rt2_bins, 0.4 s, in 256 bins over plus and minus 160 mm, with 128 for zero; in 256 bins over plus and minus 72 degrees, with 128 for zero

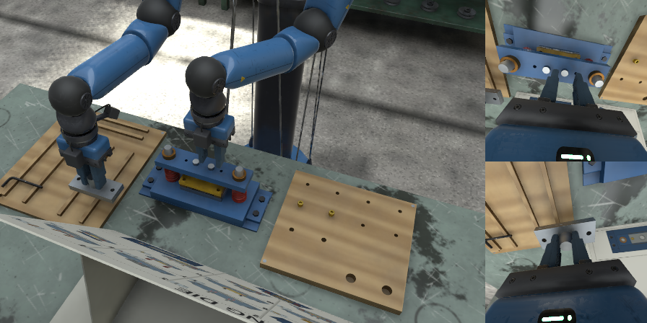R 601 -309 93, 10 -2 -99, 13 99 0, 25. L 505 -63 125, 0 0 -100, 14 99 0, 30. Base. Camera 1111 138 842, -64 -14 -75, -22 98 1

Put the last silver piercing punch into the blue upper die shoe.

0 104 181 168 128 128 127 253 128 185 143 128 128 135 173 128 128 128
